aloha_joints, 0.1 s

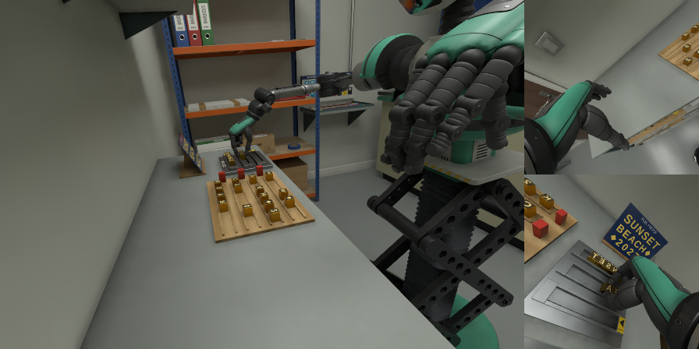R joints 55 76 -51 107 62 -55 30, 542 -357 40, 2 -1 -100, 100 5 2, 7, tips 15 31 124, 15 60 126, 7 45 62, -10 43 56, -22 41 51. L joints 79 102 -46 129 91 -75 31, 402 360 234, 0 0 -100, -100 0 0, 96, tips 15 12 123, 21 -106 124, 4 -106 125, -12 -107 122, -28 -104 102. Torso joints 234. Camera 623 563 317, -15 -91 -37, -98 19 -8
[1.375, 1.783, -0.800, 2.245, 1.592, -1.311, 0.536, 1.00, 0.015, 0.012, 0.123, 0.021, -0.106, 0.124, 0.004, -0.106, 0.125, -0.012, -0.107, 0.122, -0.028, -0.104, 0.102, 0.955, 1.330, -0.895, 1.859, 1.077, -0.961, 0.518, 0.07, 0.015, 0.031, 0.124, 0.015, 0.060, 0.126, 0.007, 0.045, 0.062, -0.010, 0.043, 0.056, -0.022, 0.041, 0.051, 0.234]

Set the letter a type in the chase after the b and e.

[1.374, 1.782, -0.800, 2.245, 1.591, -1.312, 0.536, 1.00, 0.015, 0.012, 0.123, 0.021, -0.106, 0.124, 0.004, -0.106, 0.125, -0.012, -0.107, 0.122, -0.028, -0.104, 0.102, 0.954, 1.331, -0.895, 1.858, 1.078, -0.961, 0.517, 0.00, 0.017, 0.044, 0.121, 0.018, 0.047, 0.121, 0.007, 0.045, 0.062, -0.011, 0.042, 0.056, -0.022, 0.041, 0.051, 0.234]
